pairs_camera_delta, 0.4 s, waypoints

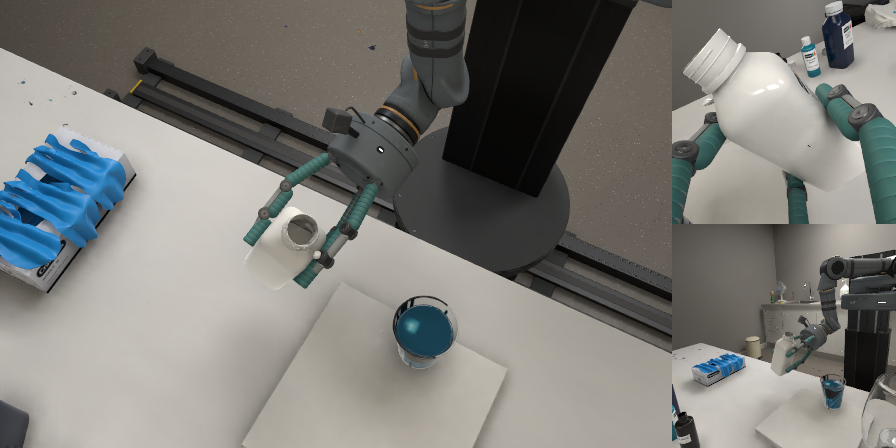R -59 47 754, -62 78 -11, -77 -63 -6, 86. Camera 835, -2 -48 -88

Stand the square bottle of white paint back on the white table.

position x=-54 y=-10 z=+15 rotation rx=-11.1 ry=+17.4 rz=+10.1 grip=-5
